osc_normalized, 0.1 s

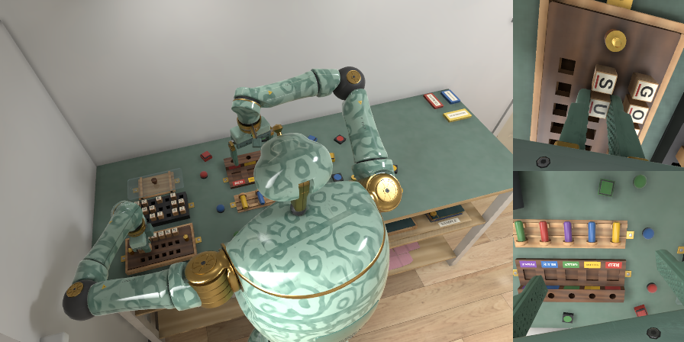R 410 -37 319, 0 0 -100, 0 100 0, 110. L 444 387 47, 0 1 -100, 97 -24 0, 18. Base. Camera -276 251 1140, 58 -25 -77, -46 -88 -6

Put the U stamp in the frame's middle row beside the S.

[0.000, 0.000, 0.000, 0.000, 0.000, 0.000, -1.00, 0.005, 0.000, -0.003, 0.000, 0.000, 0.000, 0.78, 0.000, 0.000, 0.000]
